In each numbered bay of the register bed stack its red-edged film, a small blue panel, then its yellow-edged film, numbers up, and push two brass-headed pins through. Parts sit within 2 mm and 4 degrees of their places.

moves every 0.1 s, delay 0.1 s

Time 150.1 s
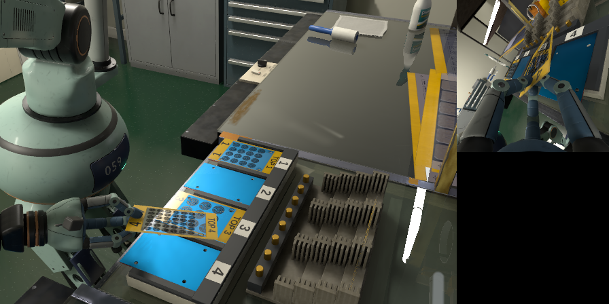C535 R456643394595517528489597479000t500492646i506504646m495503646e405549374

R486513508513521495500
R492510505510517497500
R496507503507513498500
R498505502505509498500
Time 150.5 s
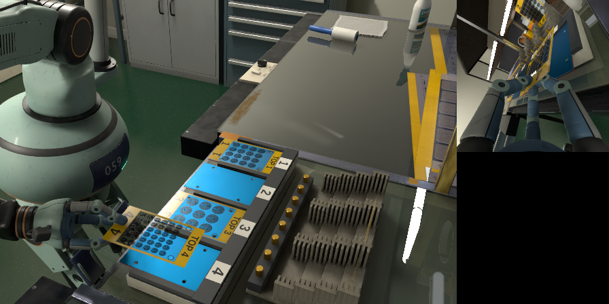C535 R450648396600507500493600500000t500492646i506504646m495503646e392562373

R500502501503504499500
hold
R500500500500500500500
hold
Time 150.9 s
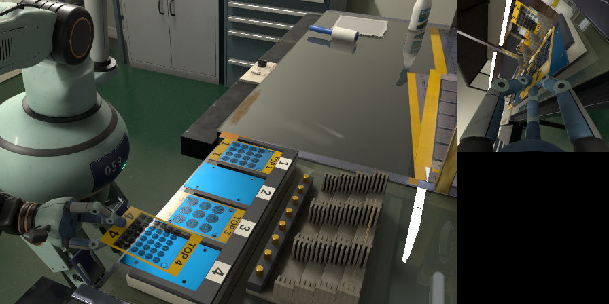C535 R450649396600506495494600504000t500491646i506504646m495503646e391563373

R500501499
R502508499499500500500
R504515498
R504515498498499500500
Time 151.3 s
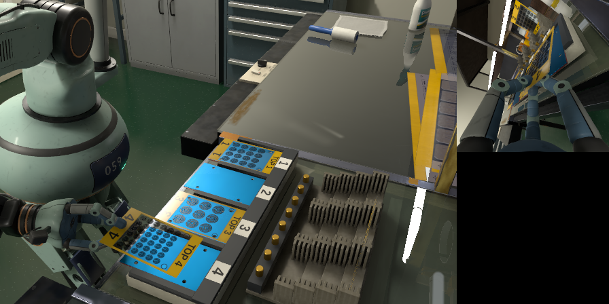C535 R451653395600506495494600503000t500491646i506504646m495503646e392567372

R504512499498499501500
R504510499499500502500
R503508498499500503500
R502505499
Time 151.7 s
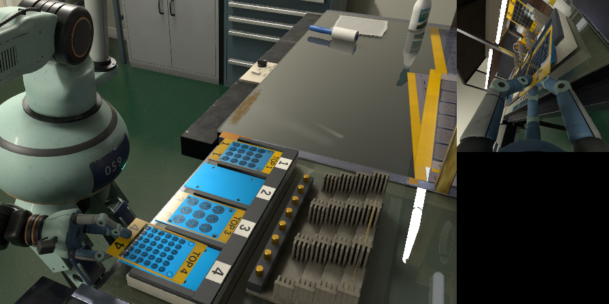C535 R452657395600507495493600501000t500492646i506504646m495503646e395570371

hold
hold
hold
R500500500500500502500t500508496i490494494m510494494
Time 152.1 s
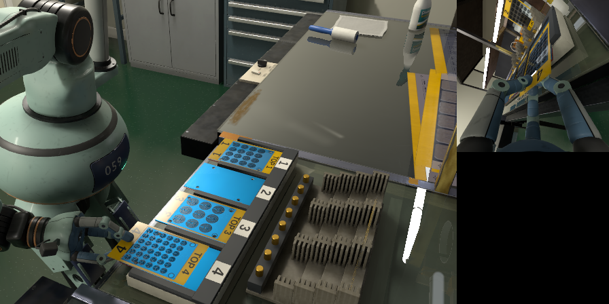C535 R453658395600509496491600500000t500492646i506504646m495504646e395570371

R500500500500500504500t500501500i499500500m501500500
R500500500500500504500t500498500i502501500m498501500
R500501500500500503500t500496500i503502500m497502500
R499501500500500502500t500489499i509505499m490505499
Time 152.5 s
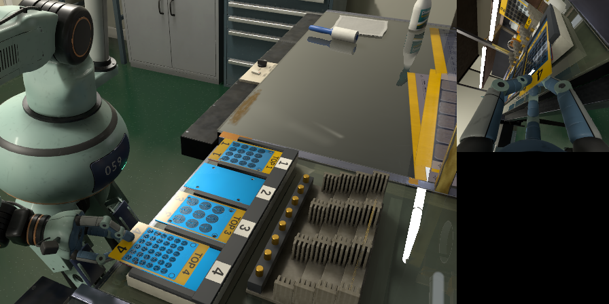C535 R453658395599514495486599500004t500489646i508505646m493505647e396568371

R498500500t500487500i510505500m490505500
R492500503t500492500
R486500507500500499500t500498501
R483500508500500497500m498501500
